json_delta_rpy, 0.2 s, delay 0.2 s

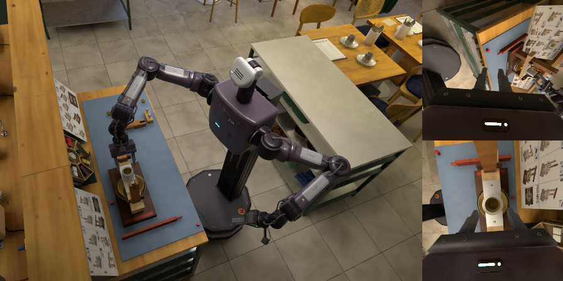R 579 -158 266, 9 33 -94, 97 -26 0, 64. L 311 350 209, 42 -58 -69, 64 -35 68, 23. Base. Camera 866 581 1490, -46 -41 -79, -77 62 13

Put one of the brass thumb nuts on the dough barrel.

{"right": {"position": {"x": -14.2, "y": -51.3, "z": 2.8}, "grip": 0.41}}
